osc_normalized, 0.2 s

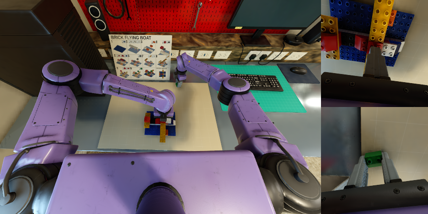R 640 -150 30, 0 0 -100, -98 -21 0, 30. L 335 -22 96, 0 0 -100, -6 -100 0, 0. Base. Head -1 63. Camera 113 -1 684, 45 -1 -89, -2 -100 0

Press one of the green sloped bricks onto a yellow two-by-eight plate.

[-0.050, 0.026, 0.100, 0.000, 0.000, 0.200, 1.00, 0.069, 0.069, 0.088, 0.000, 0.001, 0.028, 0.98, 0.000, 0.000, 0.000, 0.000, 0.000]
